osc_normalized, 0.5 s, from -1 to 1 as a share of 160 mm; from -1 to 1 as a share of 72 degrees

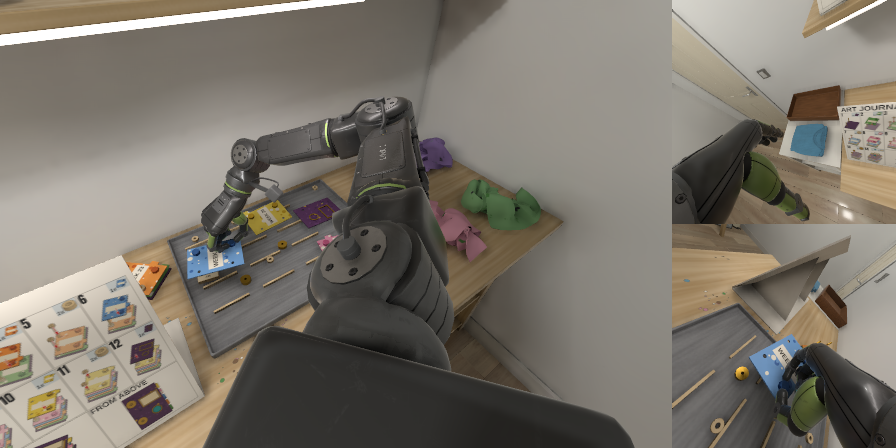R 402 -464 88, 4 -3 -100, 51 86 -1, 5, tips 18 32 106, 19 60 108, 7 45 63, -10 43 56, -22 42 51. L 498 221 524, 0 0 -100, -100 0 0, 96, tips 15 12 123, 21 -106 124, 4 -106 125, -13 -107 122, -28 -104 102. Base. Head -75 45. Camera 43 -81 619, 18 -69 -70, -97 -26 0

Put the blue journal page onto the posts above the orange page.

[0.823, 0.195, 0.023, 0.036, 0.015, -0.219, 1.00, 0.000, 0.000, 0.000, 0.000, 0.000, 0.000, 0.000, 0.000, 0.000, 0.000, 0.000, 0.000, 0.000, 0.000, 0.000, 0.000, 0.000, 0.000, 0.000, 0.000, 0.000, -1.00, 0.000, 0.000, 0.000, 0.000, 0.000, 0.000, 0.000, 0.000, 0.000, 0.000, 0.000, 0.000, 0.000, 0.000, 0.000, 0.000, 0.000, 0.000, 0.000, 0.000]
